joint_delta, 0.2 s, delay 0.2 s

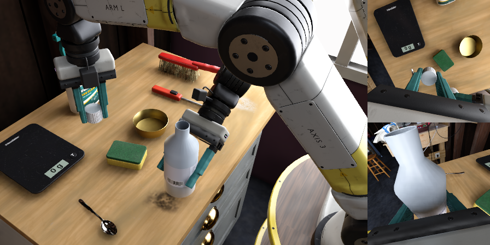R joints 0 32 25 126 84 28 36, 481 200 91, 6 82 -57, 100 -7 -1, 71. L joints 5 34 2 67 -11 78 146, 683 238 197, 0 0 -100, -54 -84 0, 35. Camera 213 627 694, 39 -64 -66, -84 -54 4

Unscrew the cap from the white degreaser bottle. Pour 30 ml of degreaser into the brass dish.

R515495437438379583730490 L500500500500500500500465
